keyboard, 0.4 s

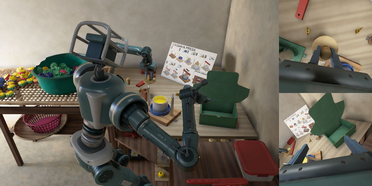R 294 694 1071, 47 48 74, 72 28 -64, 110. L 41 809 1500, 10 98 19, 88 0 -47, 29. Base. Camera 986, -2 53 85, 100 4 0

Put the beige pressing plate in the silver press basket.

L> d63 r19 s71 e1 x29
